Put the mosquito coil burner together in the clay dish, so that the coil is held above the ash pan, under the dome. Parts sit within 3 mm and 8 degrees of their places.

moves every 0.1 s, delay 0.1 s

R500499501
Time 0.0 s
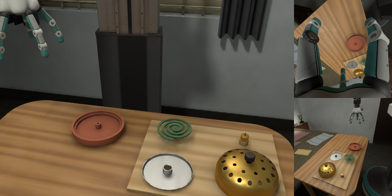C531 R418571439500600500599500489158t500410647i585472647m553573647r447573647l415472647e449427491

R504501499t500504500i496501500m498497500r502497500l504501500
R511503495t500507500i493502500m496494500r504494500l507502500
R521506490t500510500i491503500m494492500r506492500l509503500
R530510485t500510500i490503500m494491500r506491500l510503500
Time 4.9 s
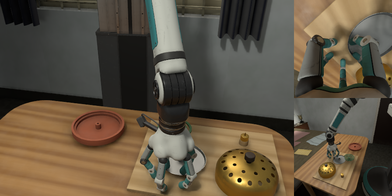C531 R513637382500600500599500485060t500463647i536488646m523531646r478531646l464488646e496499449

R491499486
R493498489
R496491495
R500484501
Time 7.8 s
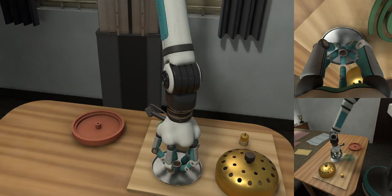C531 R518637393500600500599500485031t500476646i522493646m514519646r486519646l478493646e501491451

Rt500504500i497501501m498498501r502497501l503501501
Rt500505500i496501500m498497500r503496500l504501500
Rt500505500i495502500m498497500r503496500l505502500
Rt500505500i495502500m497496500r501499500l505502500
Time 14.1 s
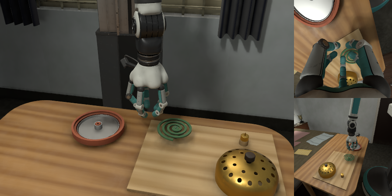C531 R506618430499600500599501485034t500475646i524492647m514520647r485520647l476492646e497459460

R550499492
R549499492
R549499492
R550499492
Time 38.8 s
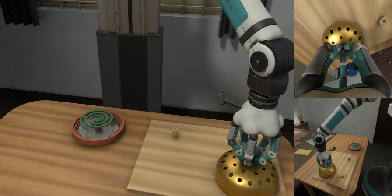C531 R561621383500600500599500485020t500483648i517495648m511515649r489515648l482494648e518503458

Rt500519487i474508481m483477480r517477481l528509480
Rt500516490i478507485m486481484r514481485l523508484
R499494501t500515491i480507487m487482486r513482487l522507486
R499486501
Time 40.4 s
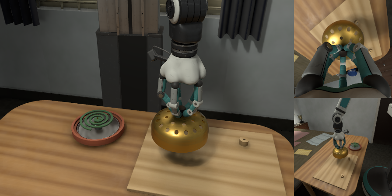C531 R515602408500600499599500485018t500484646i515496646m509514647r489514647l484495647e498454463

R453498526
R452499527
R452499527
R453499526
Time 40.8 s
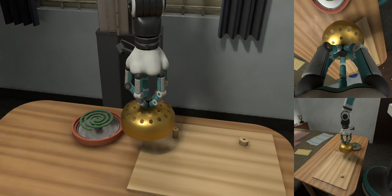C531 R494602419500600499599500485017t500484646i515496646m509514647r489514647l484495647e487448464

R453499526
R452499527
R453500526
R454504526i473507481m483475479r518476480l529511478
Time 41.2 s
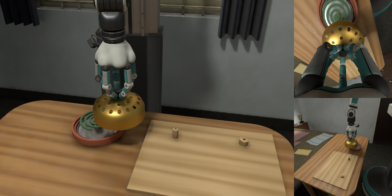C531 R476602429500600499599500485017t500484646i515496646m509514647r489514647l484495647e477444466

R461507522
R471511516
R483512510
R493511505
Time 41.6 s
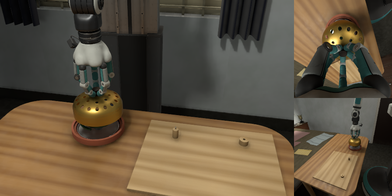C531 R460607438500600500599500485017t500484646i515495646m510514647r489514647l484495647e464446465

R498507502
hold
hold
hold
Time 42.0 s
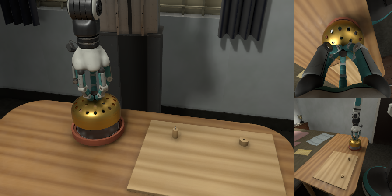C531 R460609438500600500599500485017t500484646i515495646m510514647r489514647l484495647e464448464

R500502501
R500505501
R500509500
R500513500
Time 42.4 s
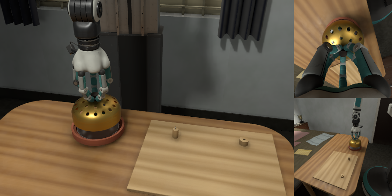C531 R460612438500600500599500485017t500484646i515495646m510514647r489514647l484495647e464450462

R499515501
R499514501
R499511501
R500507501
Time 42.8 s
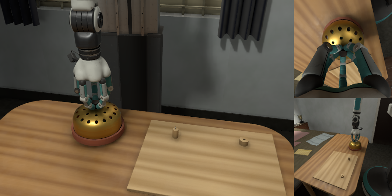C531 R460618438500600500599500485017t500484646i515495646m510514647r489514647l484495647e463455460

R500503501
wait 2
Rt500510495i485504492m491486491r510487491l516506491
R499499501t500500501i499500500m500499500r500499500l501500500
Rt500499500i501500500m500501500r500501500l499500500
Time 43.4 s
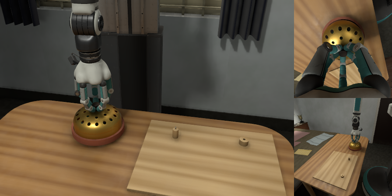C531 R460619438500600500599500485018t500484646i515495646m510514647r489514647l484495647e463457458

hold
Rt500500499i500500499m500500499r500500499l500500499
R500499501t500499499i500500499m500500499r500500499l500500499
R500494501t500495499i504498499m503504499r497503499l496499499
R499487502t500490499i509497499m506507499r495507499l491497499
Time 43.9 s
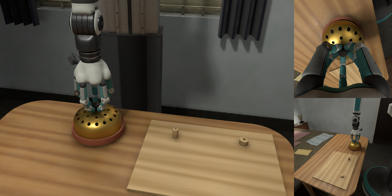C531 R460619438500600500599500485023t500481646i518495647m511516647r488516647l481494647e463456459

R499478502t500488500i512496500m507509500r493509500l489496499
R500471504t500488500i512496500m507509500r493510500l488496500
R502470513t500489501i511496501m507509501r494510501l489496501
R503473521i508497500m505507500r495507500
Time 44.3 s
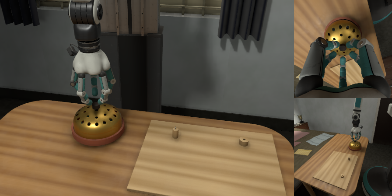C531 R460611439500600500599500485044t500470646i528491646m517524646r482524646l472491646e464449463

R503480526l495498500
R503488527i503499500
R502494522
R501496515
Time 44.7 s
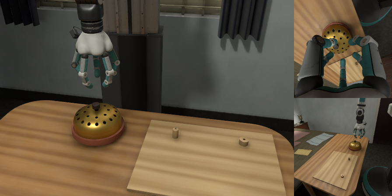C531 R462602450500600499599500485059t500462647i536488646m522530646r478530646l464488646e465439471

R501498508
R500499503
hold
hold
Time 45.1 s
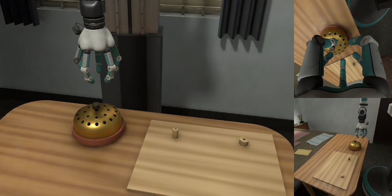C531 R463601453500600500599500485060t500462647i536488646m522530646r477531646l464488646e465438472

hold
hold
R500500501
hold
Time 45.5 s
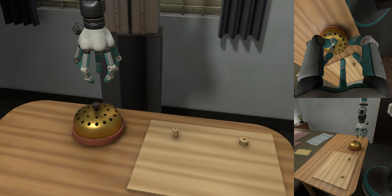C531 R462601453500600500599500485060t500462647i536488646m522530646r477531646l464488646e465438472

hold
hold
hold
hold
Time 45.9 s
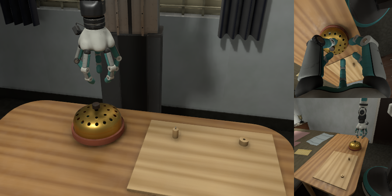C531 R463601453500600500599500485060t500462647i536488646m522530646r477531646l464488646e466438472

done
